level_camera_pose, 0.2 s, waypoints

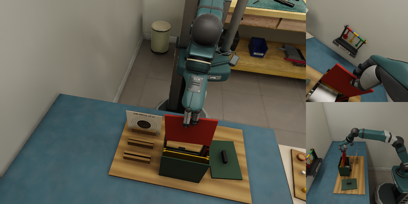R 120 441 314, 3 100 -4, -33 -3 -94, 2, tips 15 38 124, 24 53 126, 6 56 125. Base. Camera 757, 2 76 65, 100 -3 0
R530610328503600496467497406002t500500500i500500500m500500500 B500500500

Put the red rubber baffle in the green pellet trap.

R530611329504600496466498406000t502511496i498492497m499495498
